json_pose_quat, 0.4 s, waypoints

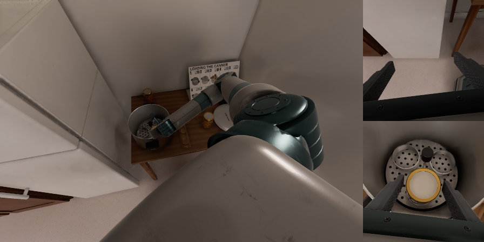R 525 -238 891, 56 -4 -83, -6 -100 0, 83. L 314 374 921, 61 -27 -75, -40 -92 0, 128. Base. Head -44 56. Camera 103 -51 1636, 40 -39 -83, -70 -71 0
{"right": {"position": [0.525, -0.238, 0.891], "rotation": [0.011, 0.956, -0.028, 0.293], "gripper": 0.083}, "left": {"position": [0.314, 0.374, 0.921], "rotation": [0.072, 0.914, -0.193, 0.350], "gripper": 0.128}, "base": [0.000, 0.000, 0.000], "head": [-0.775, 0.974]}

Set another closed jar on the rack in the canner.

{"right": {"position": [0.525, -0.238, 0.916], "rotation": [0.011, 0.956, -0.028, 0.292]}, "left": {"position": [0.315, 0.374, 0.921]}}
